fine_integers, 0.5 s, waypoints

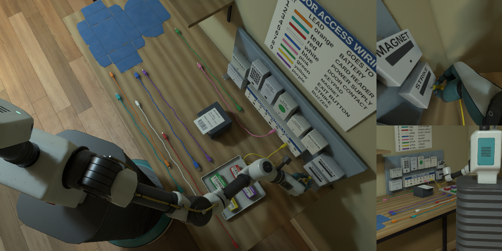R 308 -828 59, 59 -59 -56, -70 -72 3, 1, tips 13 35 124, 17 57 126, 6 45 63, -10 43 55, -22 42 51. Base. Camera -32 -498 1216, 32 16 -93, 34 -94 -5
30773,-82832,5934,23068,-9143,12179,76,1271,3495,12449,1706,5667,12618,629,4475,6250,-1009,4310,5531,-2233,4225,5066,0,0,0

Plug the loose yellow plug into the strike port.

30992,-82971,5805,23090,-9136,12189,7,1878,6815,10944,2239,2397,10899,625,4429,6310,-1070,4267,5558,-2195,4234,5085,19,4,6
